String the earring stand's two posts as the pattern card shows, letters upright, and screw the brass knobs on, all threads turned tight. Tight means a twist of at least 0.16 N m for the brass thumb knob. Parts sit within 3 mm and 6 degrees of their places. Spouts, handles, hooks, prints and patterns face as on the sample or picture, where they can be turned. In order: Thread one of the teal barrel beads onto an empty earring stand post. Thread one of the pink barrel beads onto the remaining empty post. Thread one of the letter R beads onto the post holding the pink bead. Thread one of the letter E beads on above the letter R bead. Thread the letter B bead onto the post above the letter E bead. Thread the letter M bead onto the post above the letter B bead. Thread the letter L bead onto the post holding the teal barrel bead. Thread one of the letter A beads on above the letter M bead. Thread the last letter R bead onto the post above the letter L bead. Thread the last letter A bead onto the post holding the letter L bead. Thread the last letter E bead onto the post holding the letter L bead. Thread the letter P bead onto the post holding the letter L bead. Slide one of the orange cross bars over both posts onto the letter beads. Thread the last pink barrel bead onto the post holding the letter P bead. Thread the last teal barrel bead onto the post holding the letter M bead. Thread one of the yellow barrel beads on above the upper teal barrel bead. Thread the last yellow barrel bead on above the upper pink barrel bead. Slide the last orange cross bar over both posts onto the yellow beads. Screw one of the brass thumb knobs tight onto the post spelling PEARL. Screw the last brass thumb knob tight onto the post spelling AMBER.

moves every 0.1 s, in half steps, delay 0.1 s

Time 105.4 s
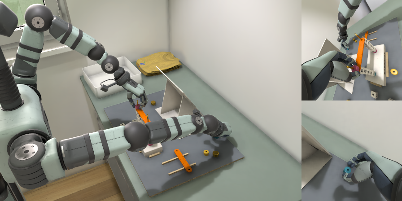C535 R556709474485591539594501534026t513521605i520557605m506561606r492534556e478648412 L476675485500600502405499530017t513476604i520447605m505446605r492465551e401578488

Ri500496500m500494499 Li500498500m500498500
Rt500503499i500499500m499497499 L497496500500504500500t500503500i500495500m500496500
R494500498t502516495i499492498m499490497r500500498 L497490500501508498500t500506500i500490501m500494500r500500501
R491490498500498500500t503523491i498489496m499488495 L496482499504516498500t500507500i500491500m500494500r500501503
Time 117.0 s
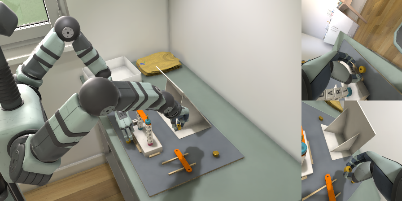C535 R512677457500600500560500580015t512524604i520552606m505552605r492535550e462591386 L462702474516599506466500594034t512484604i520437605m505437605r492466555e419593499

R420442517500484500500t500502500r500500502
R422448517500484500500
R429460514500486500500t500501499i500500499e470480487
R442476511500490500500r500500501e482488491
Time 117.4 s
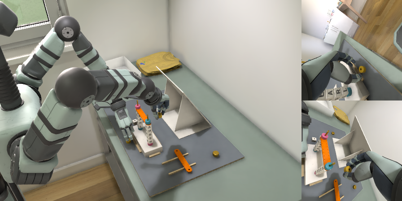C535 R495664460500600500550500586016t512524605i520552606m505553606r492534553e452583383 L462702474516599506466500594034t512484604i520437605m505437605r492466555e419594499

R461494508500494500500
R479504504499496502500
Rt501506499i499498500m500497499
Rt501510498i499496499m500495498r500500498
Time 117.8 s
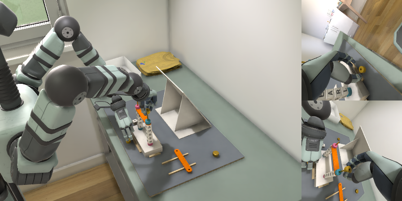C535 R486662462500600500545501589017t512523604i520552605m505552606r492534553e449581382 L462702474516599506466500594034t512484604i520437605m505437605r492466555e419594499

hold
Rt501507498r500500498
Rt501505499i500497500m499497499r500500498
Rt500503499i500498500r500500498
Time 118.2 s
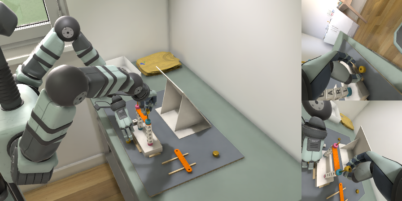C535 R486662462499600499545501589014t513525604i520552605m506552605r492535552e449581382 L462702474516599506466500594034t512484604i520437605m505437605r492466555e419594499

Rm500498499
Rt500502499i499499499r500500501
R497502500501500498500t500502500m500499500r500500502 L498502499
R497506500500500497500t500502500 L498508499
